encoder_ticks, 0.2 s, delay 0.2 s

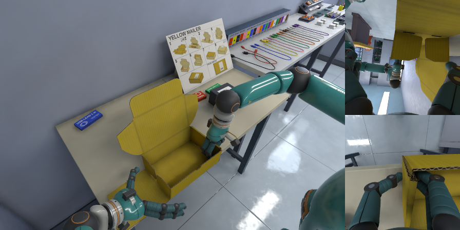R joints 120 35 -74 94 -86 86 170, 476 62 828, 0 9 -100, -8 99 9, 4, tips 0 -6 141, 12 15 144, -12 14 145. L joints 111 111 -104 102 -6 64 -11, 451 314 885, 12 -90 -43, 98 17 -9, 126, tips 0 96 131, 12 -94 134, -12 -93 134. Torso joints 335. Base. Camera 201 453 1444, 58 -44 -68, -60 -80 0
3414,2447,1208,3112,1065,3028,3986,4,0,-6,141,12,15,144,-12,14,145,3313,3313,867,3203,1984,2778,1918,126,0,96,131,12,-94,134,-12,-93,134,335,0,0,2048

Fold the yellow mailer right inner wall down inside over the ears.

3388,2478,1229,3138,1066,2992,3975,0,0,8,134,12,0,138,-12,-2,138,3313,3311,867,3201,1985,2779,1916,126,0,95,131,12,-95,134,-12,-95,133,335,0,0,2048
